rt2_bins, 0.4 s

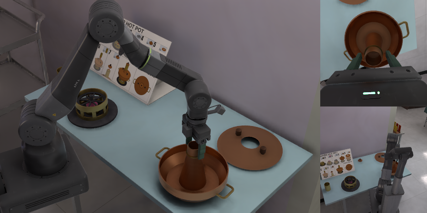R 524 -236 176, 0 0 -100, 0 -100 0, 72. Base. Camera -101 -1224 1262, 35 71 -61, 89 -45 0

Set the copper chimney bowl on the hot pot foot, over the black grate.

0 128 128 128 128 127 128 234 128 128 128
